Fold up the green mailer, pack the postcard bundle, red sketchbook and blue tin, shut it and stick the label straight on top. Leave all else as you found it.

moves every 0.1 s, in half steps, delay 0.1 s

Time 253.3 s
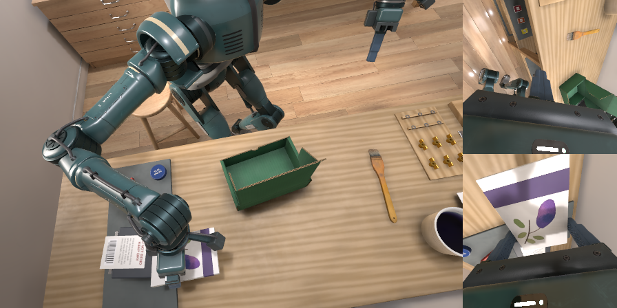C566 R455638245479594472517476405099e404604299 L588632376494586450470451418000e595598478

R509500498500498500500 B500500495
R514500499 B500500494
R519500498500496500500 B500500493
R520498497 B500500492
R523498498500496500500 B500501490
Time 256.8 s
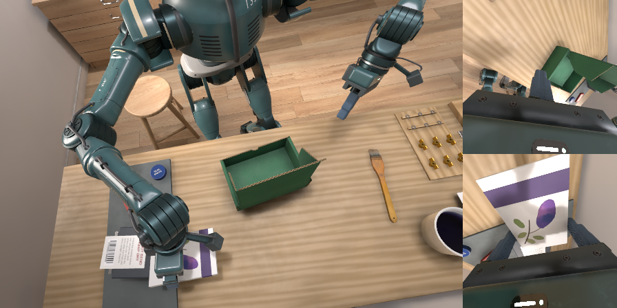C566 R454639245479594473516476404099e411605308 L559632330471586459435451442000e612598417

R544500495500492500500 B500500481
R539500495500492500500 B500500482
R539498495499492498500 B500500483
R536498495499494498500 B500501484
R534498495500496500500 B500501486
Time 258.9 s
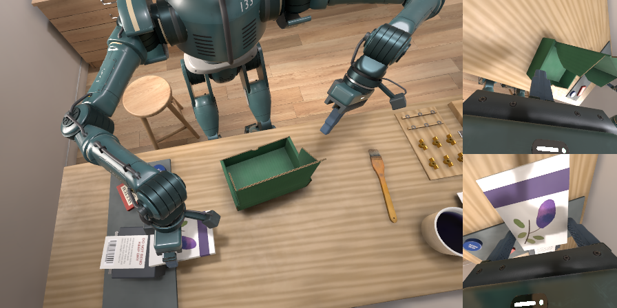C566 R452638258479594474518478404099e405605316 L547632320466586463428451451000e611598399

R487502615511494502500e438456527
R485502616511494502500e448456527
R490502616508494501500e455460527
R503504613508494501500e472468519
R520504610511494502500e496466508
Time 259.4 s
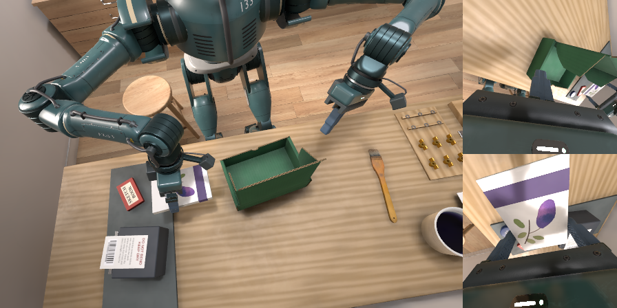C566 R449639288479595479524484404099e390595323 L547632320466586463428451451000e611598399

R550504593e533464490
R578504574507496502500e565472473
R595504553506496501500e592484466
R603506540e602490469
R607506532503498500500e609490475
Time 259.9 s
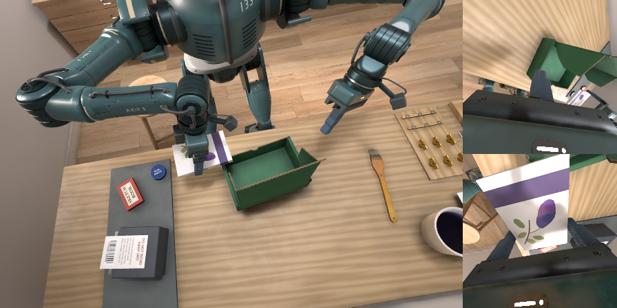C566 R464640310479596483529490405099e401587319 L547632320466586463428451451000e611598399

R607506529503498500500e609474488
R606506521503498500500e608476496
R602508509502498499500e601490501
R582518476502498499500
R558524444
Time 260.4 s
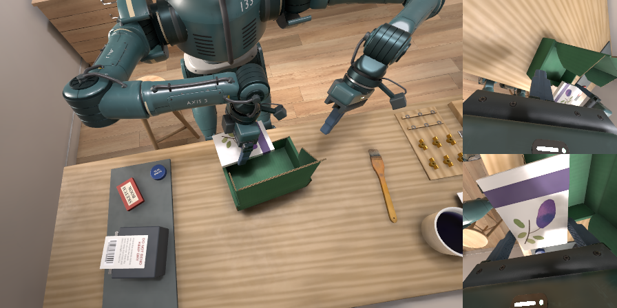C566 R492642316478597486530493405099e430583316 L547632320466586463428451451000e611598399

R537522429
R523518435
R510512457499498498500
hold
hold
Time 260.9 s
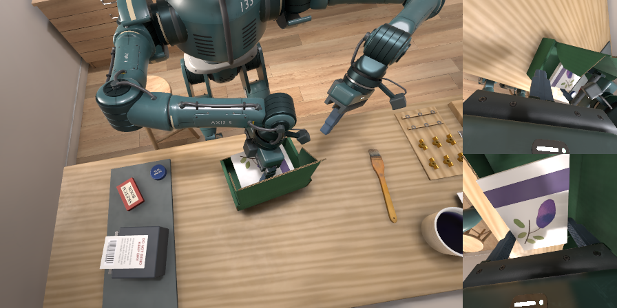C566 R502647302479597486531493405099e439588316 L547632320466586463428451451000e611598399

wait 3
R499498498
hold
hold
R500498500
hold
hold
R504518495503500500500
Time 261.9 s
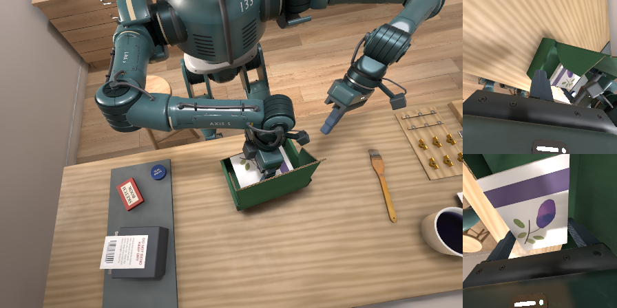C566 R502647301479597486531493405099e439588316 L547632320466586463428451451000e611598399

R504540489506500501500
R504558489507500502500e513528498
R504564495507500502500
R503564500506500501500
R500556500506500501500
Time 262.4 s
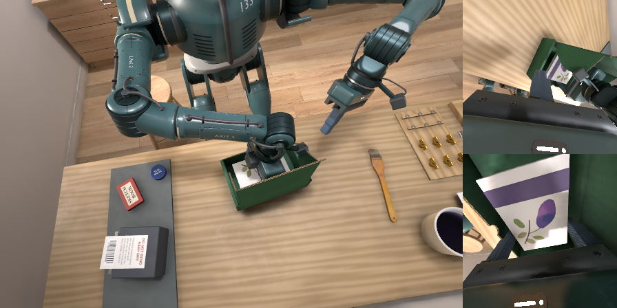C566 R503658300477597490531498405099e441594315 L547632320466586463428451451000e611598399

R500544500
R500532500
R500518500
hold
hold
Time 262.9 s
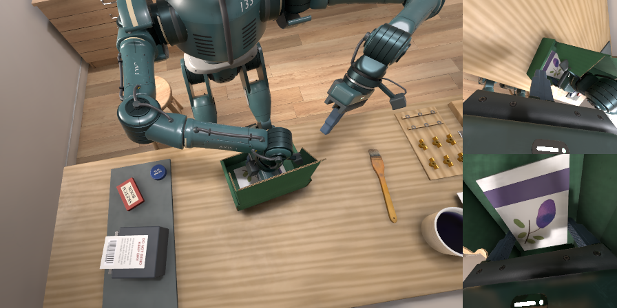C566 R503668300477597492531500405099e442600315 L547632320466586463428451451000e611598399

R500500500
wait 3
R500500500500500500510
R500500500500500500506
hold
hold
R500498500
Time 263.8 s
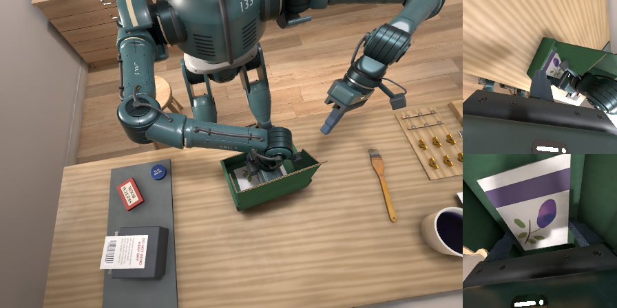C566 R503668300477597492531500405105e442600315 L547632320466586463428451451000e611598399

R500476500
R498444501
R496416505496500498500
R494402512490502497500
R485412539492508496500e475446504
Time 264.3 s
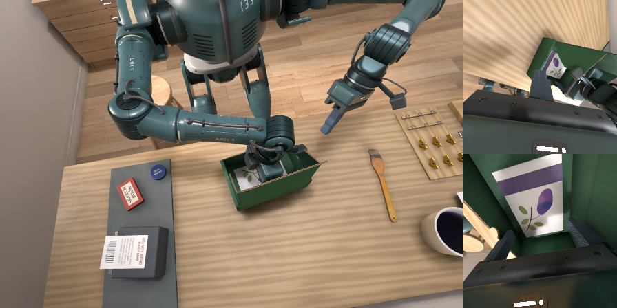C566 R502655300478597490531498405105e441596315 L547632320466586463428451451000e611598399

R470434570496516498500e462454503
R448454574499524496500e446466501
R431466557500532493500
R417478523500536493500
R410488493501538494500
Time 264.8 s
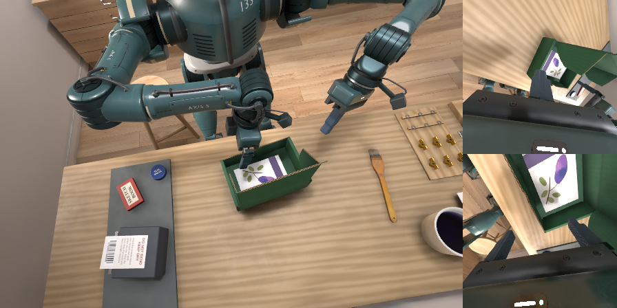C566 R490640315481598490512492401105e428585315 L547632320466586463428451451000e611598399

R408494477502540493500
R407496473501540492497
R406496471500538493500e399506526
R407496470498538494497e404504532
R406496471498538494500e411508537
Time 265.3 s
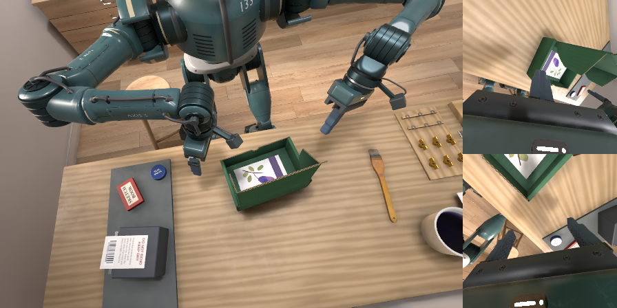C566 R465638308486599496476493403099e401586319 L547632320466586463428451451000e611598399

R403496471500538493493e408514544
R400498470500536493500
R400500470500538493493
R398500471500538493500
R398500471500538493494
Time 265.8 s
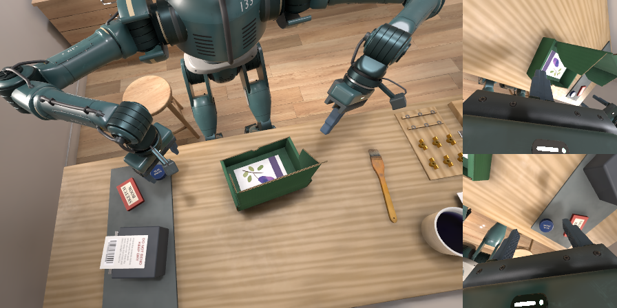C566 R439638301492600500444495417085e378590331 L547632320466586463428451451000e611598399

R397500470498536494500
R399502469498536494494
R404514472498536494500
R411530475500534493500
R440550483499522496500
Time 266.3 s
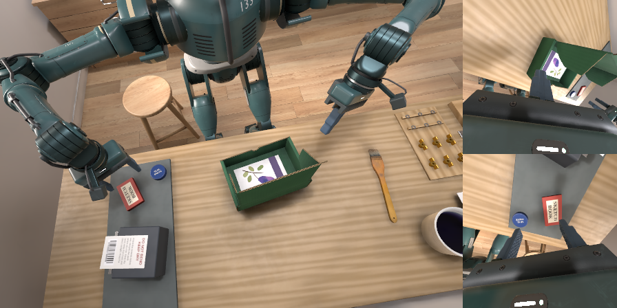C566 R412640293499600500419499441073e363596346 L547632320466586463428451451000e611598399

R476564491e491508514
R497550500e496504505
R503520500500500500500
hold
hold
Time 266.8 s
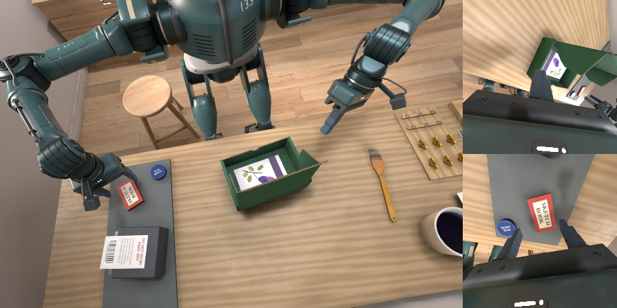C566 R407650292500600500416500446073e360599350 L547632320466586463428451451000e611598399

R500500500
hold
R498510497
R496534491
R495554486500498500497
R496558488
R497552492
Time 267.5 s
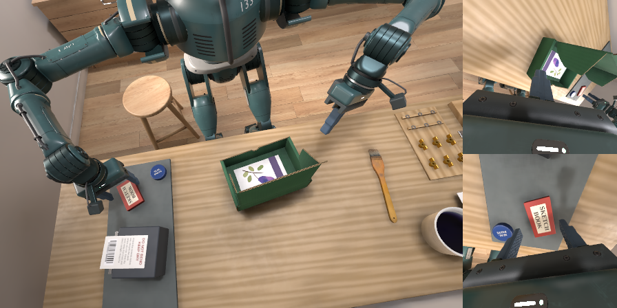C566 R406657290500600500416500446071e360601349 L547632320466586463428451451000e611598399

R499546498
R500534500
R500518500
hold
hold
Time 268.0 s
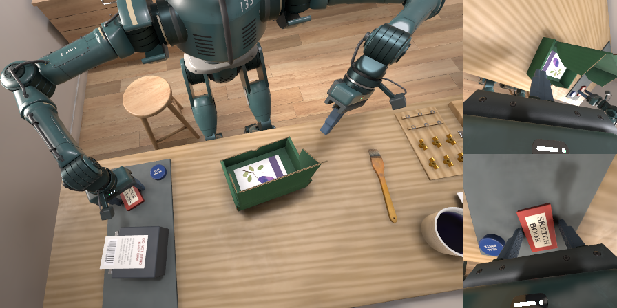C566 R406667289500600500416500445070e360603348 L547632320466586463428451451000e611598399

R500500500500500500479
hold
hold
hold
hold
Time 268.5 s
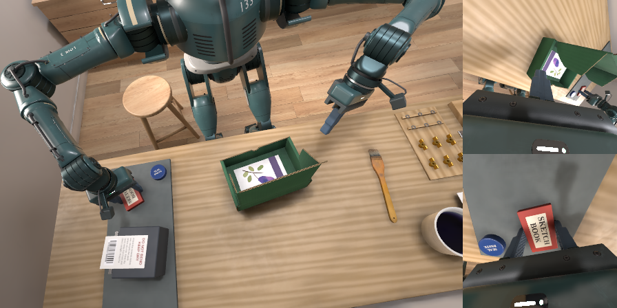C566 R406667289500600500416500445054e360603348 L547632320466586463428451451000e611598399

hold
R500500500500500500495
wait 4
R500466500
R500428500
R500400500
R504394502e505472496
R524400505501502502500
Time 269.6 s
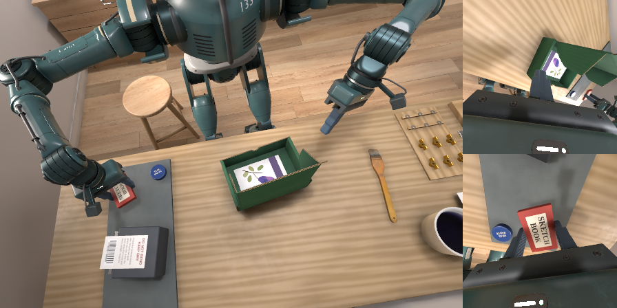C566 R406652289500600500416500446054e360601349 L547632320466586463428451451000e611598399

R551416511501504502500
R579452518500504500500
R599484525500506500500
R608500526500508500500
R612502526502508499500e550478450
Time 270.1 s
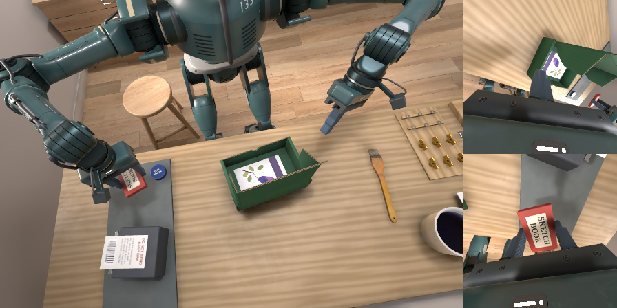C566 R424637294500600500414499449054e366594342 L547632320466586463428451451000e611598399

R610502527502508499500e557476449
R610502527500508500500e564478449
R609502525500508500500e570482450
R611502524500508500500e578480451
R610504522499508498500
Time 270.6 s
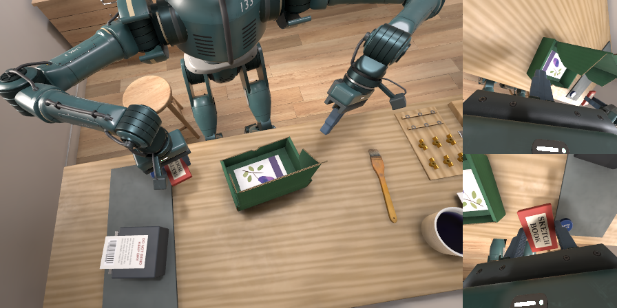C566 R454638300499600500410499456054e382589328 L547632320466586463428451451000e611598399

R611506521499510498500
R611506521500510497500
R611506521502510499500
R610506520500510500500e603488477
R609508518499508498500e604490485
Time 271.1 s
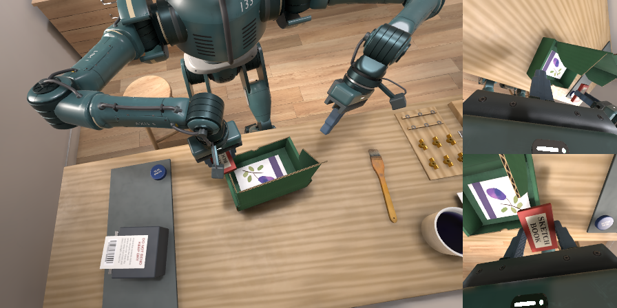C566 R483639306500600501407500464054e406586318 L547632320466586463428451451000e611598399

R600522510499508498500e596500491
R587542499500508500500
R559562485
R531576474
R514582469
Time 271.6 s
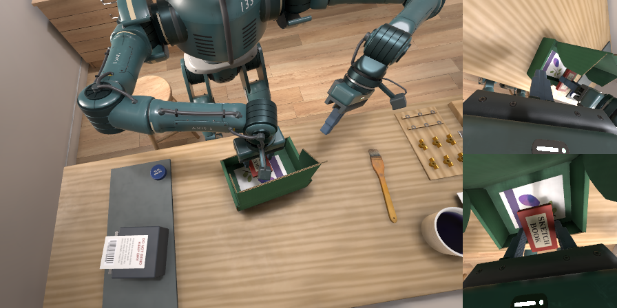C566 R505649306499600500405499469054e430588315 L547632320466586463428451451000e611598399

R510578473499500498500
R507562482
R502542493
R499520498
hold
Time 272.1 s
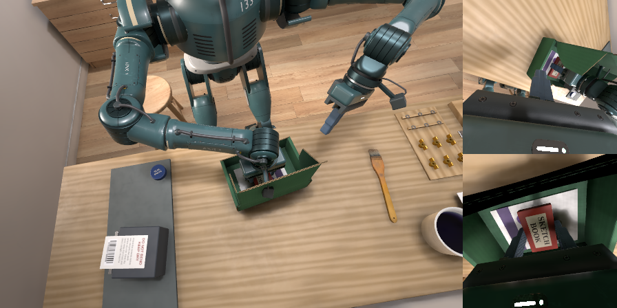C566 R507666301500600500405500469054e434599314 L547632320466586463428451451000e611598399

hold
R498504501500500500510
R498504501500500500509
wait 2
R497498500
R496472508e491478502
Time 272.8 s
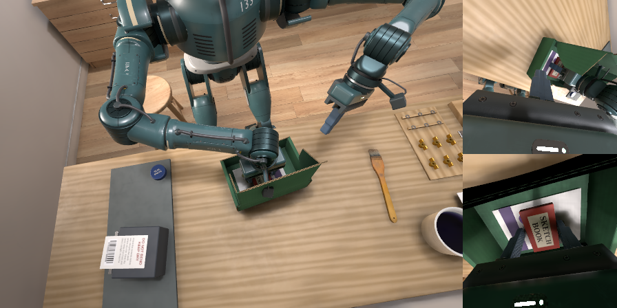C566 R507666302500600500405500469063e434599314 L547632320466586463428451451000e611598399

R492440519e487462502
R485412526e481448504
R477404530500502500500
R453416528497504500500
R426436521497506500500
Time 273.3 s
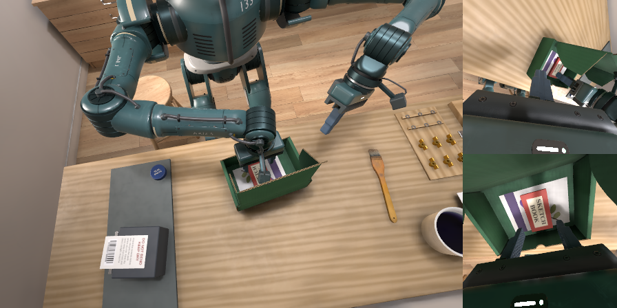C566 R504649306500600499405500470063e429589314 L547632320466586463428451451000e611597399

R406460501496508501500
R397478483496510501500
R393490471494510499500e395496524
R392492466494510499500e397500530
R393494471494510499500e404506535
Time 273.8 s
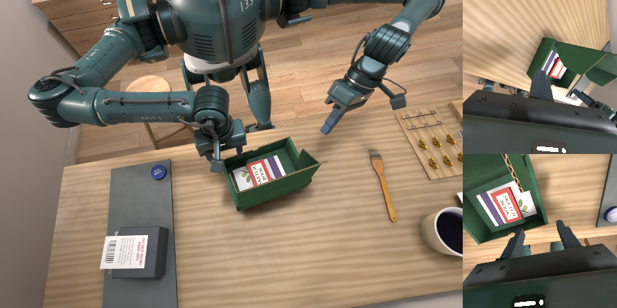C566 R480639306501600495403500477063e405584318 L547632320466586463428451451000e611598399

R392494479494512499500e404510542
R390496490494512499500e403514551
R390498500493512500503e406516558
R390500510493512500500
R393502518493514500500
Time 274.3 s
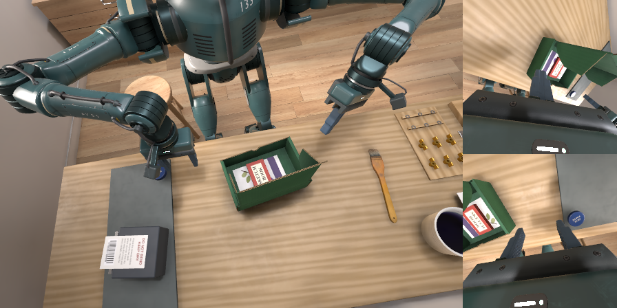C566 R451638301501599488401500487066e379587331 L547632320466586463428451451000e611598399

R399514519492514499500
R412534516494512499500
R446556511497506500500
R481564504
R498544501
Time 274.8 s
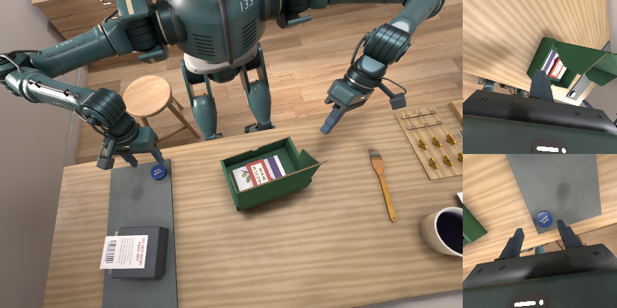C566 R428644305501598483400500498066e361597349 L547632320466586463428451451000e611598399

R500516500
R500502500
hold
hold
hold
R496526501
